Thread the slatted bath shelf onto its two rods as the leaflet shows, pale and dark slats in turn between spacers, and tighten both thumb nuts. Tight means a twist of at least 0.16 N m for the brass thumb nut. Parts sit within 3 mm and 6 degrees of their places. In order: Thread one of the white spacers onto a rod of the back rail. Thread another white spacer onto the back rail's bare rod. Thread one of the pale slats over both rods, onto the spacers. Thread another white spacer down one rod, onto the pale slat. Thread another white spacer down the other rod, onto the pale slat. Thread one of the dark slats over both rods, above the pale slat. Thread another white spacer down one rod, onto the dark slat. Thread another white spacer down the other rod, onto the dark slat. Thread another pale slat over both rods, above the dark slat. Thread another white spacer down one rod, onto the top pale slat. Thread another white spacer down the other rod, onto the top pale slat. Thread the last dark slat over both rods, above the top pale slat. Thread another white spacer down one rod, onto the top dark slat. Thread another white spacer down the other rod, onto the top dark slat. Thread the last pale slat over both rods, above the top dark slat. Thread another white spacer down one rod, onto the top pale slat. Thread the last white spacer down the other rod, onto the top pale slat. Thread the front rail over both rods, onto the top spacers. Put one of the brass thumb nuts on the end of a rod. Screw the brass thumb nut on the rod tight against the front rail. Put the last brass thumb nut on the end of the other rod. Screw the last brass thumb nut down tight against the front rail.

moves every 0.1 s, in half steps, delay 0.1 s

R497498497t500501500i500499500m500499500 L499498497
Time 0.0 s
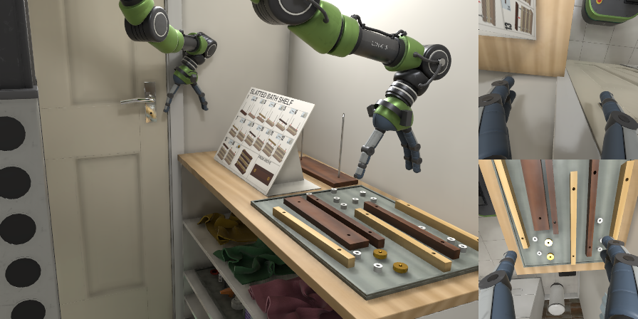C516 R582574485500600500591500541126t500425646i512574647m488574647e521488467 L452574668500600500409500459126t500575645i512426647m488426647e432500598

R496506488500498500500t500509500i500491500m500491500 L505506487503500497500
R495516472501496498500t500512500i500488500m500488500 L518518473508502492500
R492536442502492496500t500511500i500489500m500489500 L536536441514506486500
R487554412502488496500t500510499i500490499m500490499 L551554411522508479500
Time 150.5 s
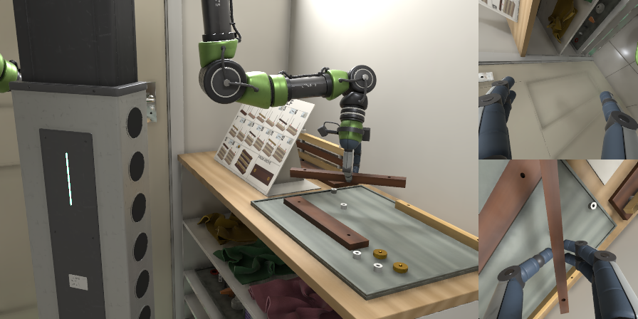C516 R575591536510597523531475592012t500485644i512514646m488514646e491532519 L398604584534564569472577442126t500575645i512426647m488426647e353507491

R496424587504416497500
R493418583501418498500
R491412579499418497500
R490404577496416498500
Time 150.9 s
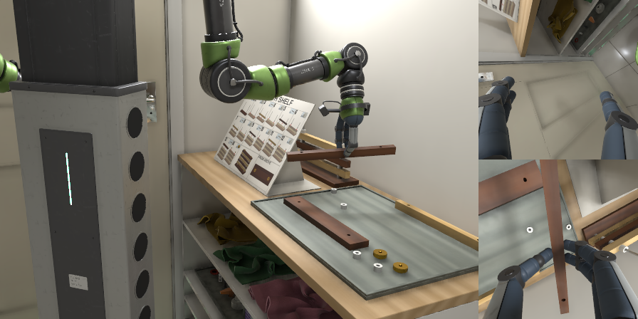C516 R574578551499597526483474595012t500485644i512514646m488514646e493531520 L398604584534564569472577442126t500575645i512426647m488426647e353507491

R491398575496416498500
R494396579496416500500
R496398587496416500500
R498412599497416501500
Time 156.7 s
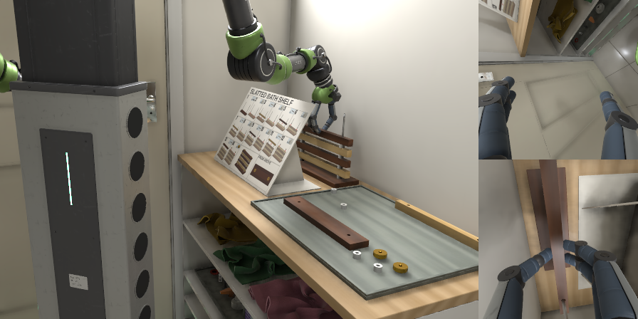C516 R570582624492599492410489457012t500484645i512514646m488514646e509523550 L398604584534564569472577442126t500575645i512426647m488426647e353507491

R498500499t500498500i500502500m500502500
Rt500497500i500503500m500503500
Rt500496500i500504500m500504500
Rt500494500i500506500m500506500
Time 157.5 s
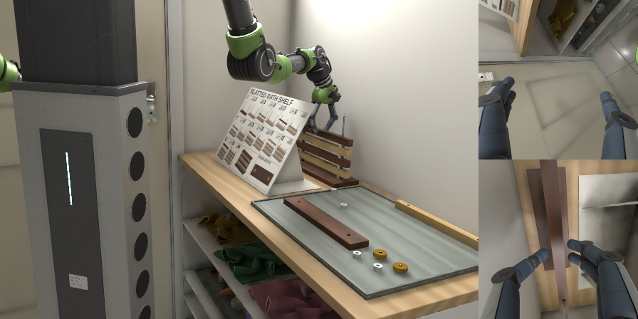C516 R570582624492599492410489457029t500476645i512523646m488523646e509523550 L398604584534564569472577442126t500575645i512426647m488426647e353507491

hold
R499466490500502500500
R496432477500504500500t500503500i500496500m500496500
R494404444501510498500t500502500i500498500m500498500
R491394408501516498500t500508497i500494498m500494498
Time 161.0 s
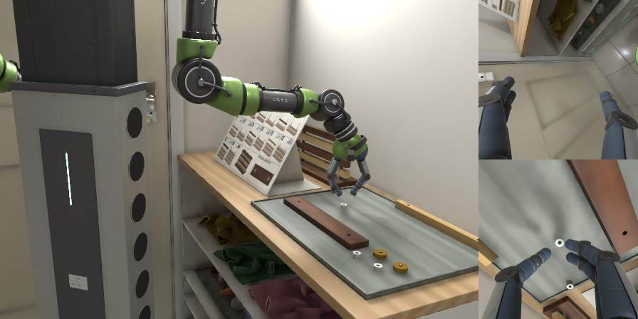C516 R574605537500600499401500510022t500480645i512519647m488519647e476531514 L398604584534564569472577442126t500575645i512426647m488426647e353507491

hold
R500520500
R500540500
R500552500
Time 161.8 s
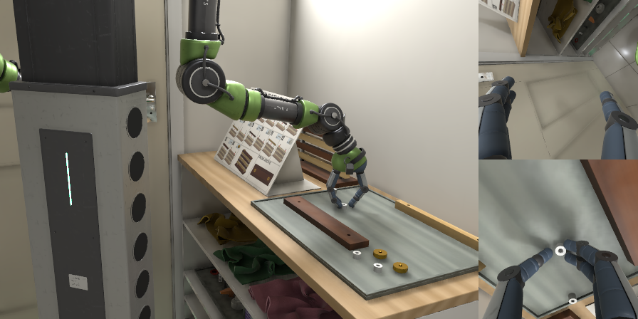C516 R575614538500600500401500510015t500484645i512516647m488516647e479531515 L398604584534564569472577442126t500575645i512426647m488426647e353507491

Rt500505500i500495500m500495500
R500500500t500505500i500495500m500495500
Rt500500499i500500499m500495500
Rt500503498i500497498m500498499
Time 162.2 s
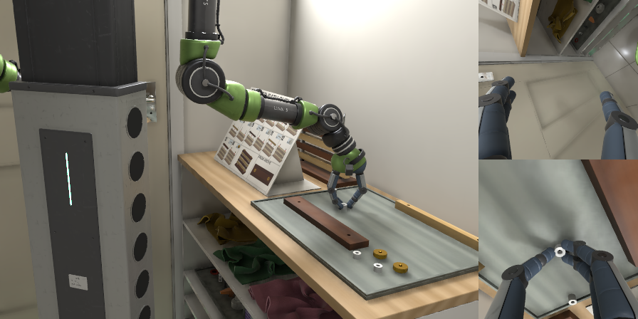C516 R574614538500600500401500510008t500487646i512513647m488512647e479531515 L398604584534564569472577442126t500575645i512426647m488426647e353507491

R500496500t500507497i500494498m500496498
R500470504500502500500t500509497i500493498
R500440513500504500500t500507497i500494498
R500414534500508500500t500506498m500496498
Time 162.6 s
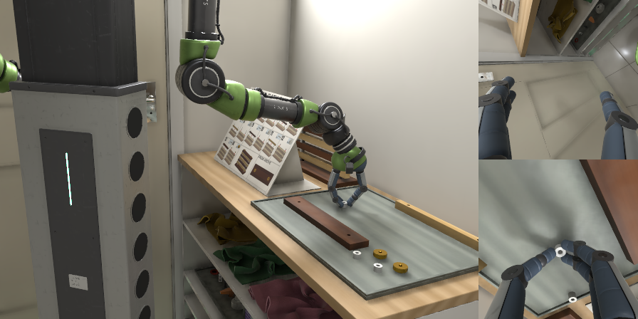C516 R575612538500600500401500511007t500488645i512513647m488511647e478531515 L398604584534564569472577442126t500575645i512426647m488426647e353507491

R500402555500512500500
R502398572502518501500t500506498i500493498m500495498
R505402583501520503500t500508497i500492497
R508406589501522503500m500494498
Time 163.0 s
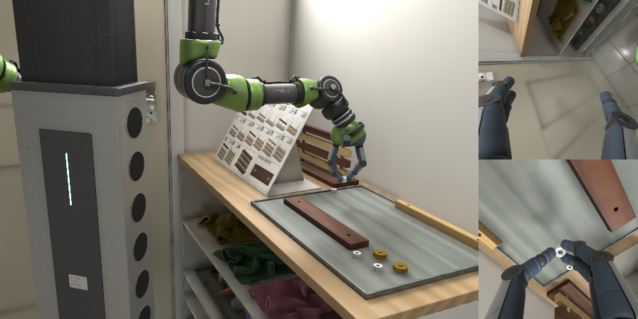C516 R575596547501600500402501519007t500488645i512513647m488511646e479531514 L398604584534564569472577442126t500575645i512426647m488426647e353507491

R513410594499524502500
R511410593500524500500
R510408590500522500500
R506402585502520501500
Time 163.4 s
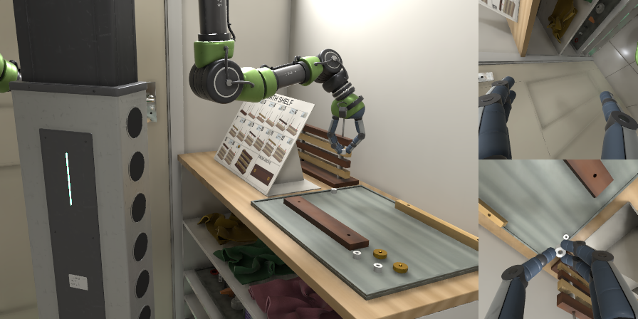C516 R577580563500600500405501532006t500488645i512512647m488511646e488532519 L398604584534564569472577442126t500575645i512426647m488426647e353507491

R504400584502520501500
R505404587501522503500
R511412593499524502500
R516428595499526502500
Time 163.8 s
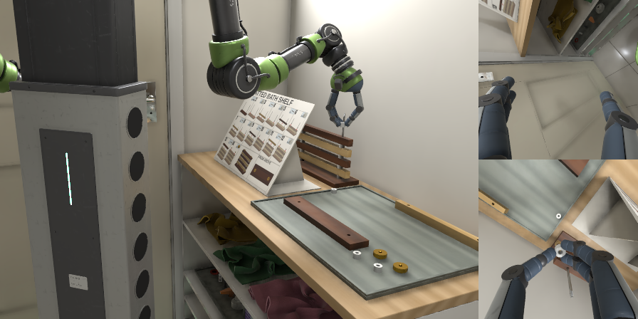C516 R578564577500600500410500543006t500488645i512512647m488511646e498530528 L398604584534564569472577442126t500575645i512426647m488426647e353507491

R522444594500526500500
R520462580500522500500
R517476561500516500500
R511486538500510500500
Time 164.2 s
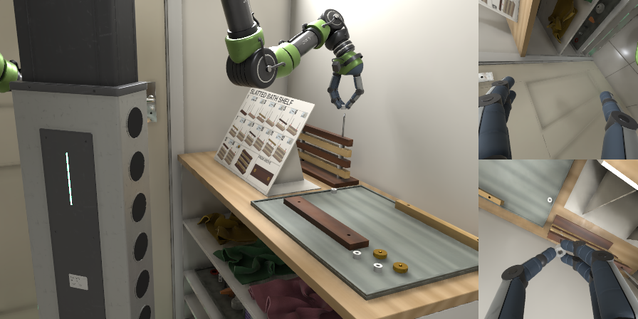C516 R581555593500600500417500556006t500488645i512512647m488511646e509526541 L398604584534564569472577442126t500575645i512426647m488426647e353507491

R508492523500506500500
R503496511
hold
hold
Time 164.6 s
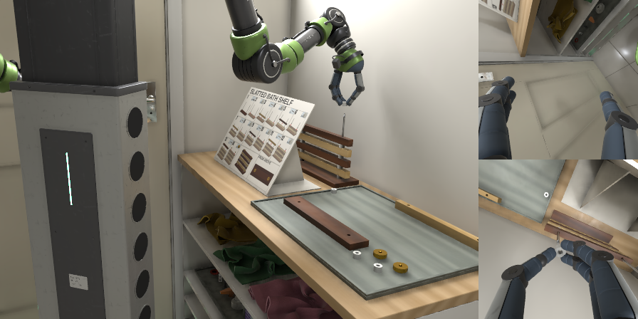C516 R583554597500600500419500559006t500488645i512512647m488511646e513523546 L398604584534564569472577442126t500575645i512426647m488426647e353507491

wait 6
R497498496
hold
hold
hold
R502512496
R504526493
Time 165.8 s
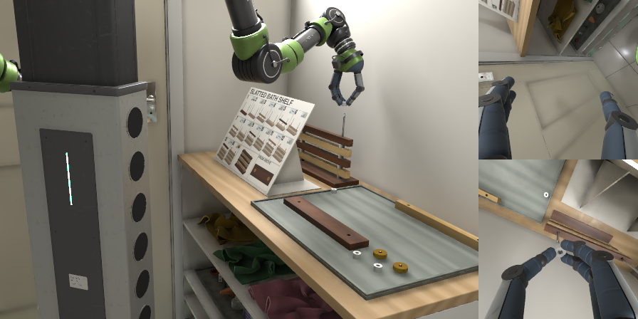C516 R583554597500600500419500559006t500488645i512512647m488511646e513523546 L398604584534564569472577442126t500575645i512426647m488426647e353507491

R504532493
R503532495
R499536497
R498544499
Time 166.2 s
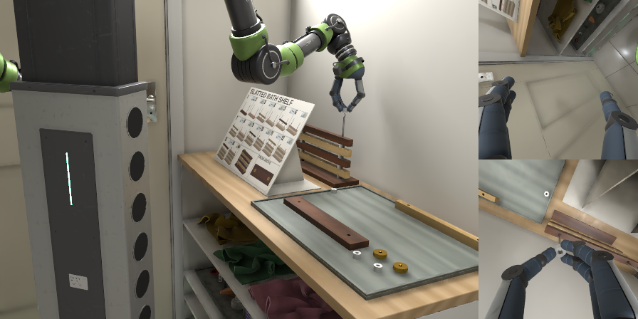C516 R583559596500600500419500559006t500488645i512512647m488511646e512524545 L398604584534564569472577442126t500575645i512426647m488426647e353507491

R498566499
R498584499
R497584496
R497566496
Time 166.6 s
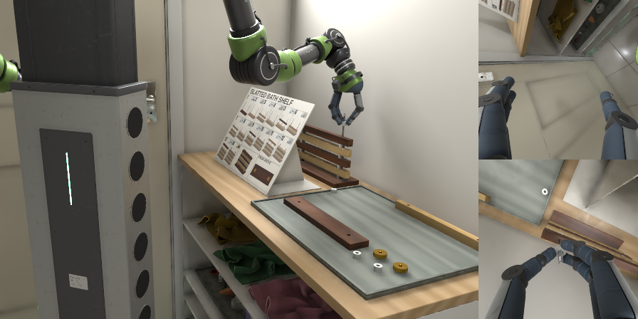C516 R583571596500600499419500559006t500488645i512512647m488511646e511524544 L398604584534564569472577442126t500575645i512426647m488426647e353507491

R498540499
Rt500505498i500494498m500495498
Rt500502499i500498499m500498499
Rt500499500i500501500m500501500
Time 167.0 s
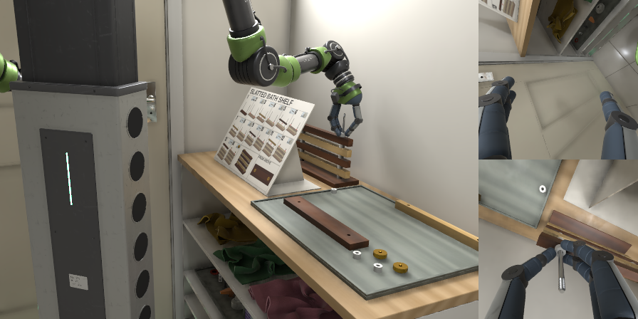C516 R583578596500600500419500559006t500488645i512512647m488511646e510525544 L398604584534564569472577442126t500575645i512426647m488426647e353507491

Rt500498500i500502500m500502500
Rt500497500i500503500m500504500
Rt500496500i500504500m500505500
Rt500492500i500507500m500509500
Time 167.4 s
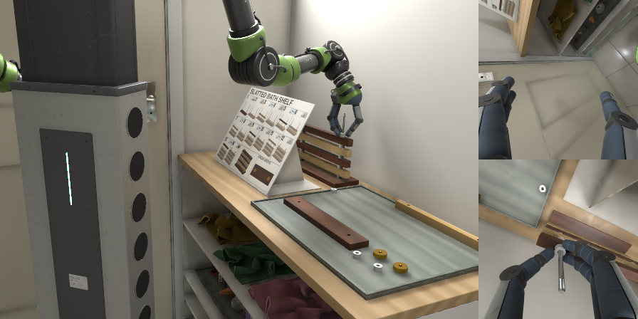C516 R583578596500600500419500559012t500485645i512515647m488513646e510525544 L398604584534564569472577442126t500575645i512426647m488426647e353507491

Rm500507500
hold
Ri500501500
hold
hold
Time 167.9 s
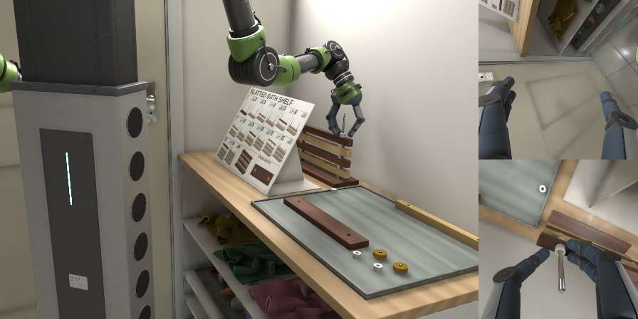C516 R583578596500600500419500559026t500478645i512521647m488521647e510525544 L398604584534564569472577442126t500575645i512426647m488426647e353507491

R499468497
R497436496i500499500
R498394492503504499500t500503499i500496499m500497499
R495376477503508499500t500502500i500498500m500498500
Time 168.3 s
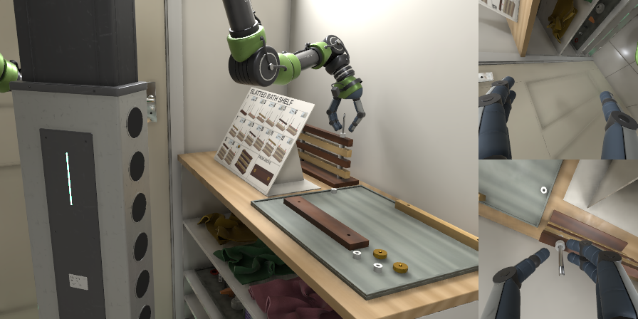C516 R583572596500600500419500559026t500478645i512521647m488521647e510525544 L398604584534564569472577442126t500575645i512426647m488426647e353507491

R492398432506526497500t500503499i500497499
R485438382510542494500t500500501i500501500
R482480346513556493500i500501500
R479506334513562493500i500501500
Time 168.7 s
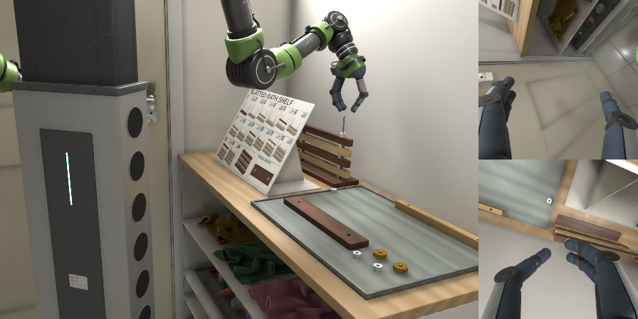C516 R582556584503600504430499571022t500480645i512519646m488519646e509526540 L398604584534564569472577442126t500575645i512426647m488426647e353507491

R480526332508562493500
R480544336505562496500
R481562344501560498500
R480576350497560501500
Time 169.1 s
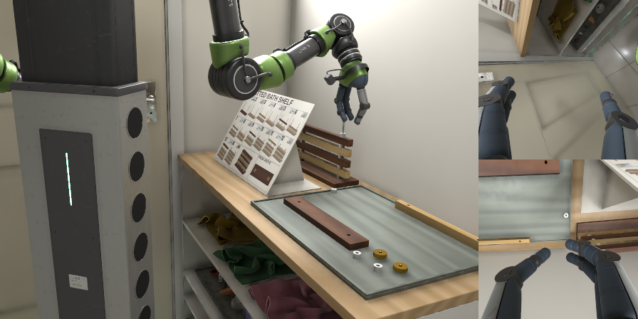C516 R579561556509599508459496591023t500479646i512519646m488519646e499530526 L398604584534564569472577442126t500575645i512426647m488426647e353507491

R480586357495560504500
R478592360493560508500
R475586359495562509500
R471574352496564507500
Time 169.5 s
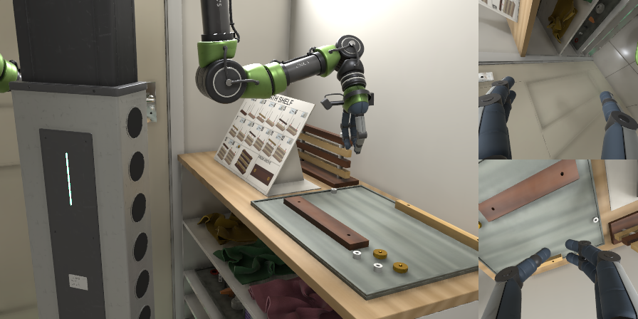C516 R576575532508600504493497600023t500479646i512519646m488519646e490532519 L398604584534564569472577442126t500575645i512426647m488426647e353507491

R470560347497568505500
R470552342498570504500
R470552342498570504500
R472556343498568504500
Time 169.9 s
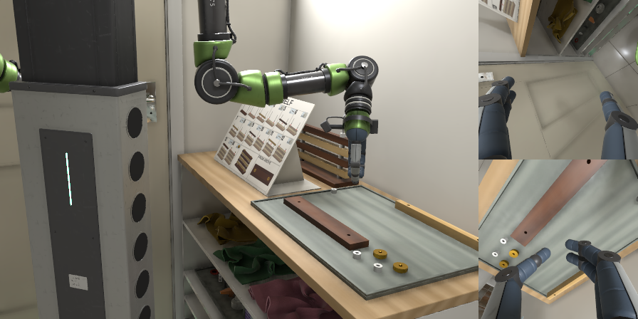C516 R571586506506600501532497595023t500480646i512519646m488519646e488532518 L398604584534564569472577442126t500575645i512426647m488426647e353507491

R473564349498566504500
R477570355500562504500
R479568377499552506500
R483556402501542507500
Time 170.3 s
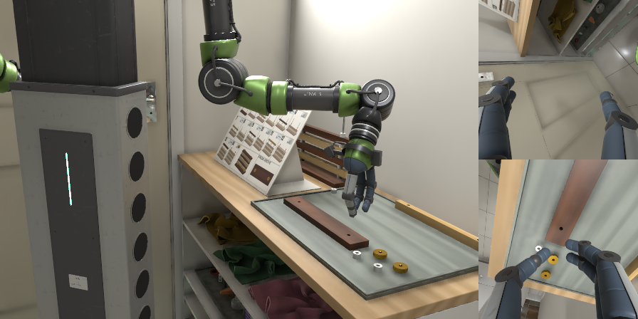C516 R567597480503600500565498576023t500479646i512519646m488519646e493531516 L398604584534564569472577442126t500575645i512426647m488426647e353507491

R490540435500528504500
R495524463499518502500
R495514479499510502500
R496508486500506500500
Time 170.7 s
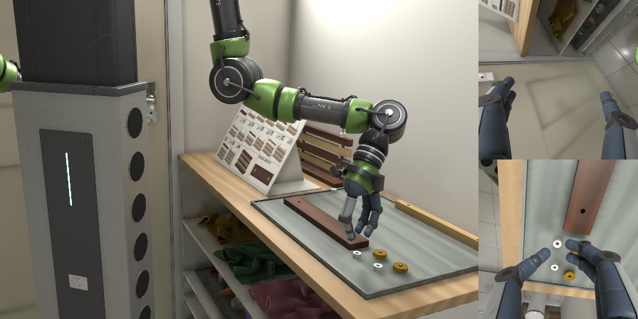C516 R565604469500600500577500564023t500479646i512519646m488519646e500531512 L398604584534564569472577442126t500575645i512426647m488426647e353507491

R498506492
hold
hold
hold
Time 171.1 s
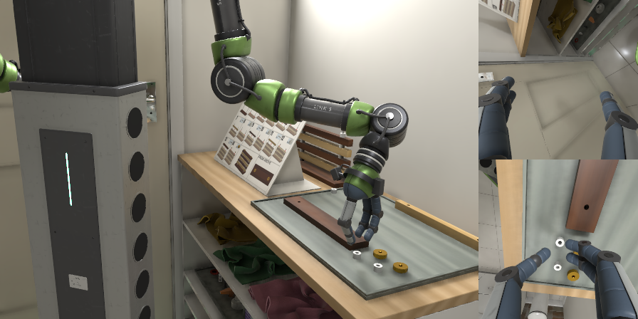C516 R565605468500600500578500563023t500479646i512519646m488519646e501530511 L398604584534564569472577442126t500575645i512426647m488426647e353507491

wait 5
R501498503
hold
hold
R499500502
hold
hold
R497520501
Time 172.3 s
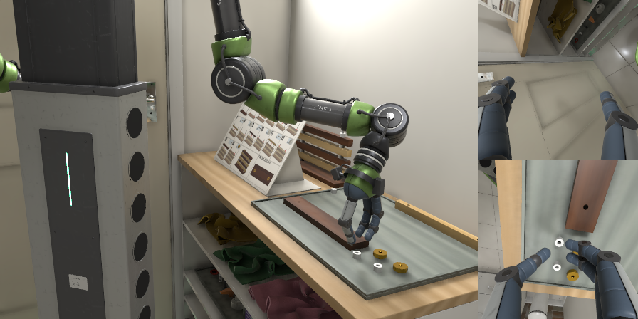C516 R565605468500600500578500563023t500479646i512519646m488519646e501530511 L398604584534564569472577442126t500575645i512426647m488426647e353507491

R498540499
R500550500
R500546500t500505500i500496500m500496500
R500532500t500506500m500495500
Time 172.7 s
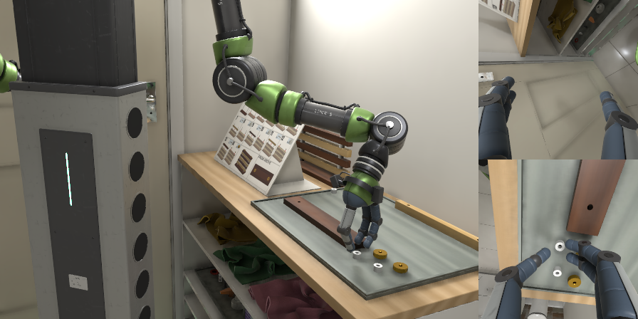C516 R565610468500600500578500563023t500479646i512519646m488519646e502530511 L398604584534564569472577442126t500575645i512426647m488426647e353507491

Rt500506500i500496500m500495500
Rt500506500i500495500m500495500
R499500502t500506500m500495500
Rt500506500i500495500m500495500
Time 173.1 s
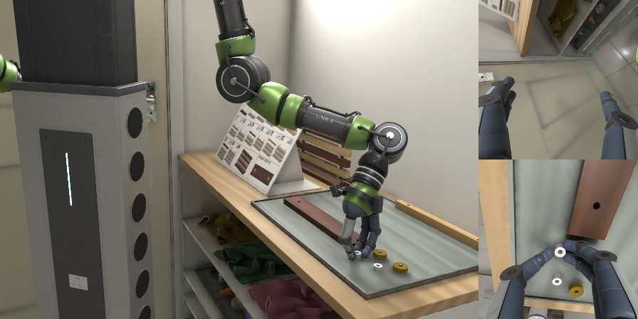C516 R565614468500600500578500563011t500486646i512515646m488514647e504530510 L398604584534564569472577442126t500575645i512426647m488426647e353507491

Rt500503498i500499499m500499499
Rt500505497i500496498m500497498
R498498504500502500500t500508495i500494497m500494497
R498474512502508496500t500509496m500493497
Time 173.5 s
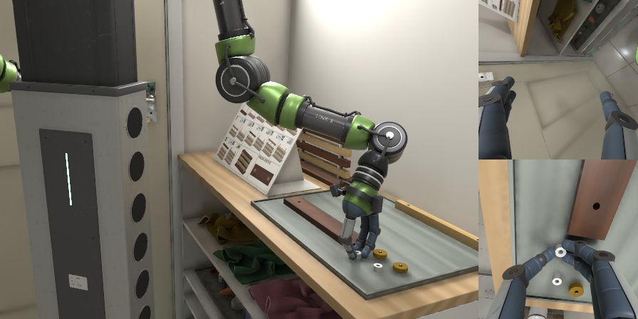C516 R565614468500600500578500563008t500488646i512514647m488513647e504530510 L398604584534564569472577442126t500575645i512426647m488426647e353507491

R496452528505518491500t500508497i500493498
R497446560511536481500
R499456593514554471500
R504466623515566465500
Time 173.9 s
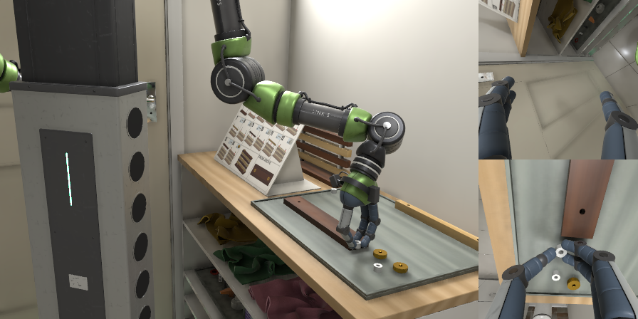C516 R565609472505600502583494555007t500489645i512513646m488512646e499531512 L398604584534564569472577442126t500575645i512426647m488426647e353507491

R510472640511572463500
R519474652508574465500
R527476659505574471500
R533478660503572479500
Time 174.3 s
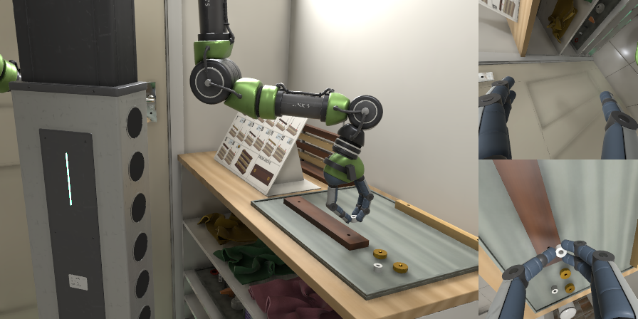C516 R568603494527596501595473518007t500489645i512513647m488512646e487532517 L398604584534564569472577442126t500575645i512426647m488426647e353507491

R540478661501568485500
R545476659502562492500
R548474658503558499500
R548468658507554508500
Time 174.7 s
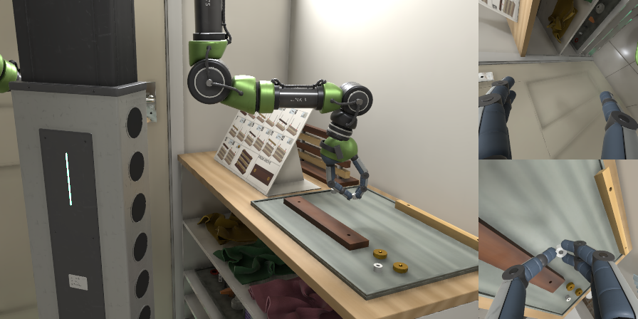C516 R574599521535593487591463480006t500489645i512513646m488512646e485532517 L398604584534564569472577442126t500575645i512426647m488426647e353507491

R543462658513552514500
R533450657517552519500
R517438653521554520500
R495428647522554519500
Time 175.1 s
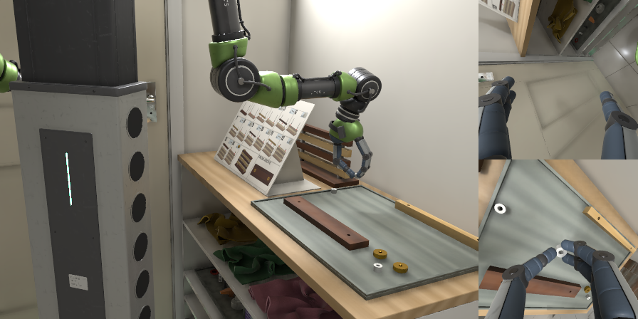C516 R582593547525595482582470451006t500489645i512513646m488512646e500531522 L398604584534564569472577442126t500575645i512426647m488426647e353507491

R474422643522556514500
R458422639519556511500
R447422638517558507500
R445426638513558505500
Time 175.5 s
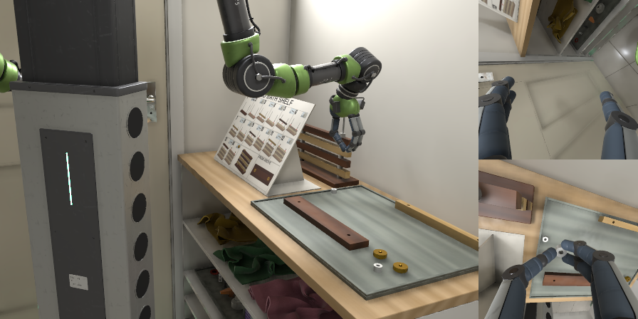C516 R579581571511599487564483425006t500489645i512513647m488512646e506529527 L398604584534564569472577442126t500575645i512426647m488426647e353507491

R443430642510556503500
R448436645510556503500
R452440647508554502500
R455444649510552503500
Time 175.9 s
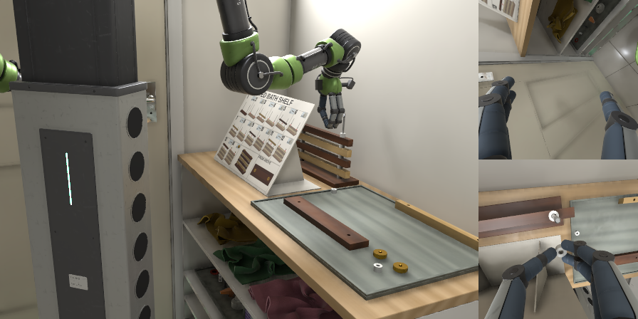C516 R569569595505599490536489407006t500489645i512513647m488512646e506528533 L398604584534564569472577442126t500575645i512426647m488426647e353507491

R459446651511550501500
R464450654511550501500t500506498i500493497
R469454652511548501500
R476462635511540501500
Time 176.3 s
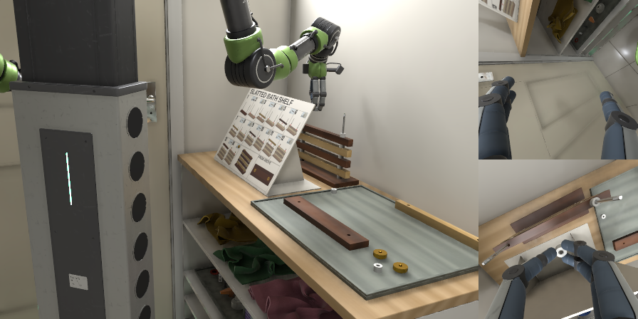C516 R563561621501600493506493400006t500489645i512513647m488512646e508525543 L398604584534564569472577442126t500575645i512426647m488426647e353507491

R482468611509532500500
R487478573507520499500
R493486542505512498500
R497492521504508500500
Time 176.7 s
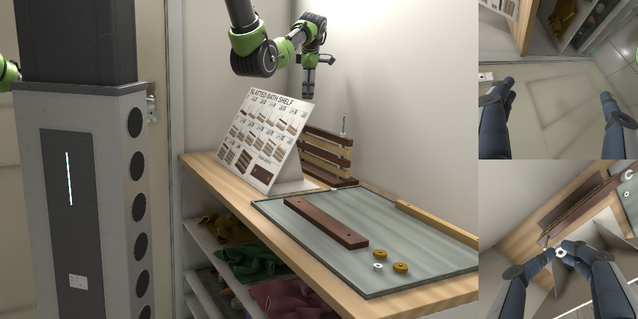C516 R559555641500600498486498401006t500489645i512512646m488512646e511520555 L398604584534564569472577442126t500575645i512426647m488426647e353507491

R499494515
R497494514503504499500
R497494514503504499500
R497496510
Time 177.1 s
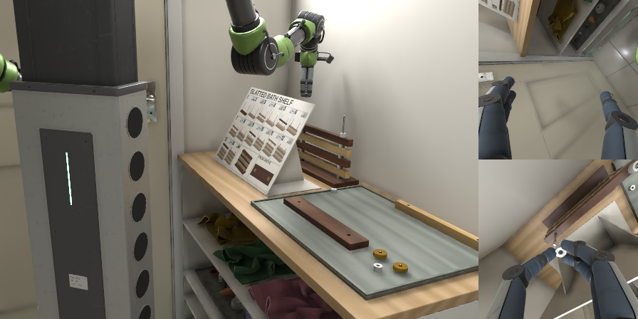C516 R559554645500600500482499402006t500489645i512512646m488512646e511519557 L398604584534564569472577442126t500575645i512426647m488426647e353507491

hold
hold
hold
hold
hold
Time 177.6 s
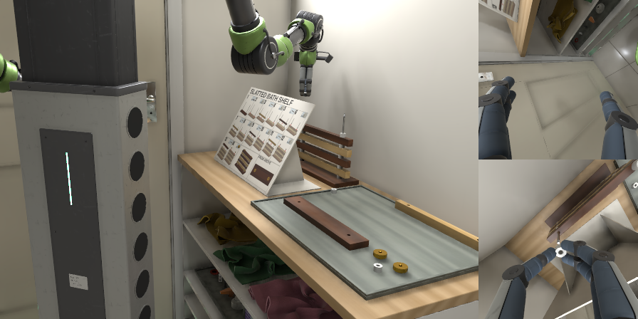C516 R559554646500600500481500402006t500489645i512512646m488512646e511519558 L398604584534564569472577442126t500575645i512426647m488426647e353507491

hold
hold
hold
R498498495
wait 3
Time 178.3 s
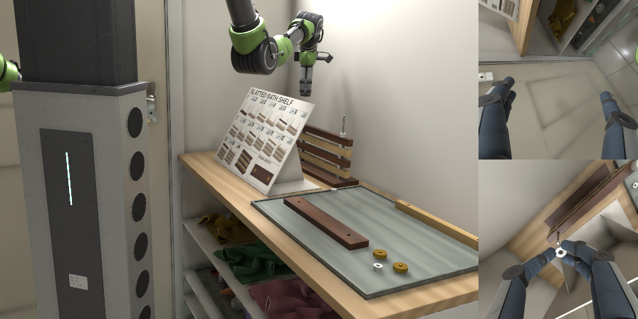C516 R559554646500600500481500402006t500489645i512512646m488512646e511519557 L398604584534564569472577442126t500575645i512426647m488426647e353507491

hold
R499512502
R500524504
R500532504
R499532502
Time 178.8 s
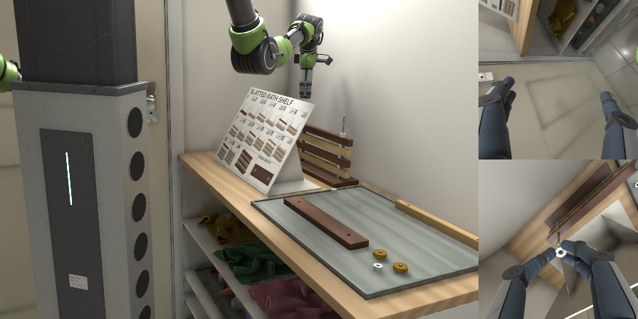C516 R559557647500600500481500402006t500489645i512512646m488512646e511519557 L398604584534564569472577442126t500575645i512426647m488426647e353507491

R498536499500502500500
R499544497500504500500
R499564497500508500500
R499584497501512498500
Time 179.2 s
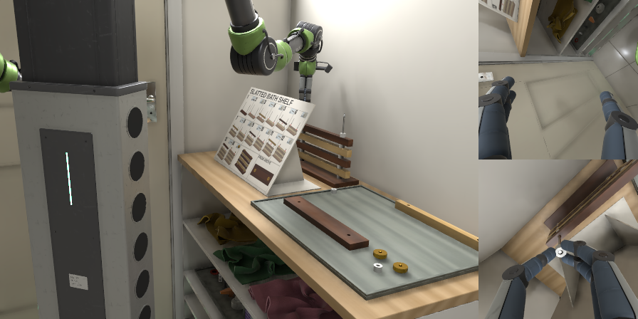C516 R559563647500600500479500402006t500489645i512512646m488512646e511519557 L398604584534564569472577442126t500575645i512426647m488426647e353507491

R497584496501512498500
R497568496501510498500
R499540497500506500500t500507497i500493497m500495499
Rt500506498i500495498m500497499
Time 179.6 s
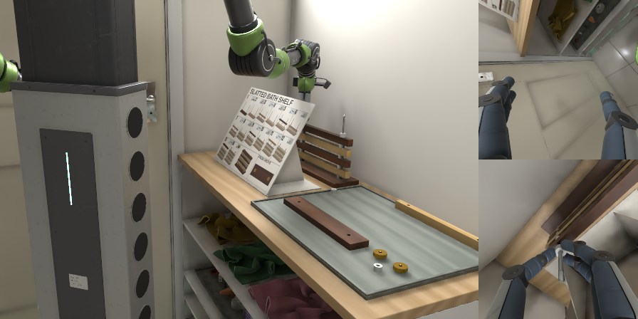C516 R559577647500600500473500404006t500488645i512512646m488512646e510520556 L398604584534564569472577442126t500575645i512426647m488426647e353507491

R499504497t500502499i500498499m500499499
Rt500499500i500501500m500501500
Rt500498500i500502500m500502500
Rt500497500i500504500m500503500
